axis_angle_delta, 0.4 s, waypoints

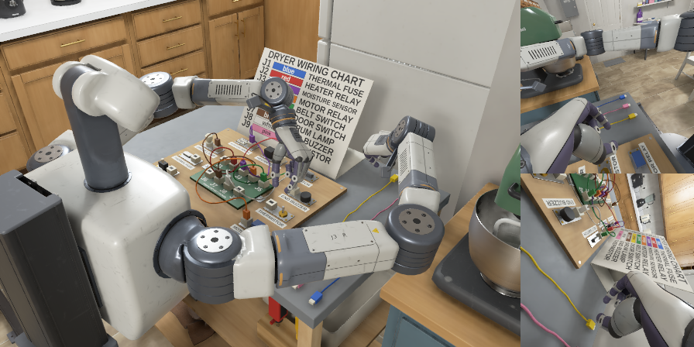R 714 -241 91, 51 -4 -86, 10 100 1, 10, tips 16 29 124, 16 64 126, 6 43 74, -10 40 66, -22 39 60. L 420 -114 148, -44 5 -90, 11 99 -1, 11, tips 15 -28 125, 15 -65 125, 6 -43 74, -10 -41 66, -22 -39 59. Base. Camera -304 -610 789, 65 50 -57, 60 -80 -2

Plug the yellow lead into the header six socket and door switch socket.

right position: 3.0 -0.4 -1.5; rotation: -0.13 -0.99 0.03 14.7; gripper: 1.0; thumb: 0.0 0.0 0.0; index: 0.0 0.0 0.0; middle: 0.0 0.0 0.0; ring: 0.0 0.0 0.0; little: 0.0 0.0 0.0
left position: -8.2 -3.5 -2.1; rotation: 0.14 0.99 -0.08 11.6; thumb: 0.0 0.1 0.0; index: -0.1 0.0 0.0; middle: 0.0 0.0 0.0; ring: 0.0 0.0 0.0; little: 0.0 0.0 0.0
base: 0.0 0.0 0.0
